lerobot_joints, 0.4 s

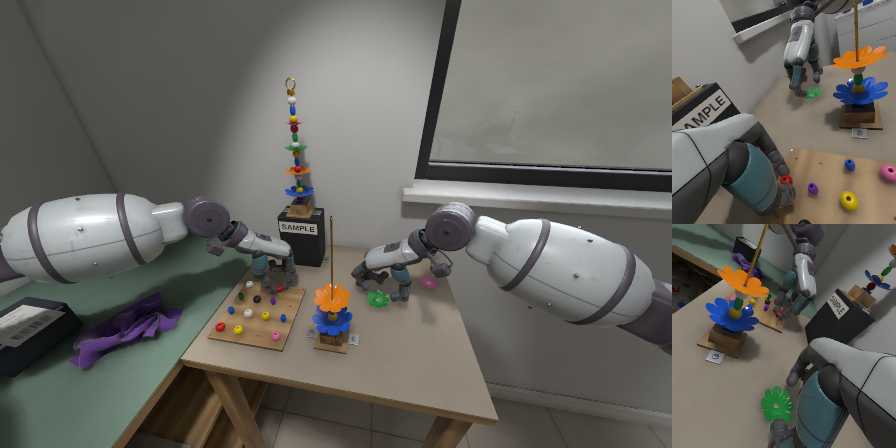R joints 106 44 -72 110 85 -62 -12, 690 -25 826, 1 0 -100, 28 96 0, 34, tips 24 21 139, 23 96 140, 9 55 93. L joints 119 69 -89 114 98 -50 -7, 670 240 828, -11 -9 -99, -65 76 0, 3, tips 22 -41 153, 24 -73 154, 9 -54 81. Torso joints 295. Base. Head 10 30. Camera 263 15 1269, 85 15 -50, 17 -99 0
{"right_j1.pos": 106.1, "right_j2.pos": 43.7, "right_j3.pos": -72.2, "right_j4.pos": 110.0, "right_j5.pos": 85.0, "right_j6.pos": -61.9, "right_j7.pos": -11.6, "right_grip.pos": 29, "right_thumb_x.pos": 23.8, "right_thumb_y.pos": 20.6, "right_thumb_z.pos": 138.7, "right_index_x.pos": 23.3, "right_index_y.pos": 95.7, "right_index_z.pos": 140.0, "right_middle_x.pos": 8.6, "right_middle_y.pos": 54.6, "right_middle_z.pos": 92.5, "left_j1.pos": 118.6, "left_j2.pos": 69.3, "left_j3.pos": -88.8, "left_j4.pos": 114.0, "left_j5.pos": 97.9, "left_j6.pos": -50.2, "left_j7.pos": -7.1, "left_grip.pos": 2, "left_thumb_x.pos": 21.7, "left_thumb_y.pos": -40.7, "left_thumb_z.pos": 152.8, "left_index_x.pos": 24.1, "left_index_y.pos": -73.3, "left_index_z.pos": 154.3, "left_middle_x.pos": 8.8, "left_middle_y.pos": -54.3, "left_middle_z.pos": 81.0, "t1.pos": 294.7, "forward.pos": 0.0, "left.pos": 0.0, "turn_left.pos": 0.0, "pan.pos": 9.8, "tilt.pos": 29.9}

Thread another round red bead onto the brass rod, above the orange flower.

{"right_j1.pos": 106.1, "right_j2.pos": 43.7, "right_j3.pos": -72.2, "right_j4.pos": 110.1, "right_j5.pos": 85.0, "right_j6.pos": -61.9, "right_j7.pos": -11.6, "right_grip.pos": 29, "right_thumb_x.pos": 23.4, "right_thumb_y.pos": 20.3, "right_thumb_z.pos": 138.6, "right_index_x.pos": 23.2, "right_index_y.pos": 95.8, "right_index_z.pos": 139.9, "right_middle_x.pos": 8.6, "right_middle_y.pos": 54.6, "right_middle_z.pos": 92.6, "left_j1.pos": 119.8, "left_j2.pos": 69.5, "left_j3.pos": -87.3, "left_j4.pos": 114.5, "left_j5.pos": 98.9, "left_j6.pos": -52.4, "left_j7.pos": -6.3, "left_grip.pos": 0, "left_thumb_x.pos": 22.5, "left_thumb_y.pos": -51.4, "left_thumb_z.pos": 149.5, "left_index_x.pos": 25.9, "left_index_y.pos": -62.0, "left_index_z.pos": 150.7, "left_middle_x.pos": 8.8, "left_middle_y.pos": -54.9, "left_middle_z.pos": 79.1, "t1.pos": 294.7, "forward.pos": 0.0, "left.pos": -0.1, "turn_left.pos": 0.0, "pan.pos": 9.8, "tilt.pos": 29.9}
